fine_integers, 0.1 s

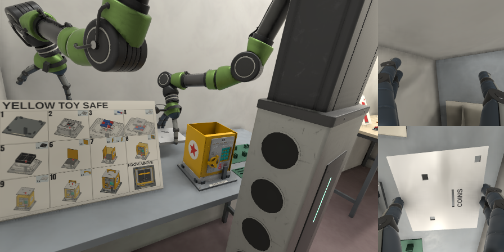R 439 -28 83, 10 5 -99, 99 -6 9, 126, tips 0 -73 146, 12 72 146, -12 72 146. L 615 392 260, 52 16 -84, -33 -86 -38, 126, tips 0 75 145, 12 -74 147, -12 -74 147. Base. Camera -242 437 410, 72 -62 -32, -62 -78 11
43939,-2768,8318,22621,21316,1639,12610,0,-7337,14574,1152,7244,14636,-1151,7236,14629,61516,39229,26015,-26890,6258,-7092,12610,0,7518,14543,1151,-7406,14654,-1151,-7406,14654,0,0,0

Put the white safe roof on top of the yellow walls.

42120,-2544,14719,20872,21682,4948,11424,0,-6431,14859,1151,6615,14870,-1151,6532,14845,61505,39220,26034,-26885,6255,-7090,12610,0,7520,14542,1151,-7410,14652,-1152,-7410,14652,5,11,1
